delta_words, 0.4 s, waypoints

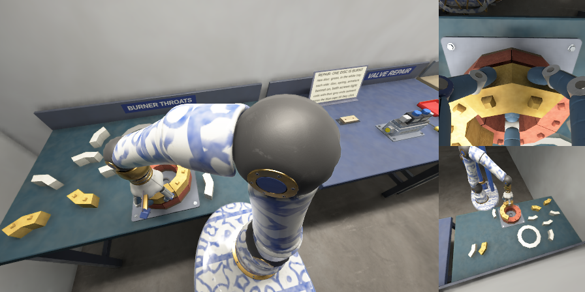R -205 537 214, -1 100 2, -96 -1 28, 42, tips 0 -28 146, 24 14 146, -27 16 146. Base. Camera 653, 0 78 62, 100 0 0

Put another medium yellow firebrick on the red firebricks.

R left 1 down 14 away 3 tipaway 0 close 15t499507497i488496496m517491493 B500500500
